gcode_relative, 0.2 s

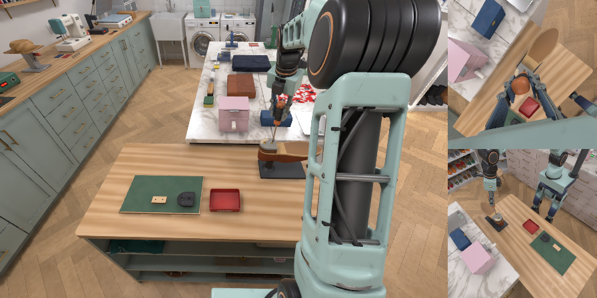R 634 -62 345, 21 -11 -97, -61 -79 -4, 31. Base. Camera 2 136 765, 72 1 -69, 2 -100 0

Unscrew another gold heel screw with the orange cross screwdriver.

G91 G1 X2.1 Y1.6 Z0.1 A1.6 B-0.1 C-25.2 S0.0
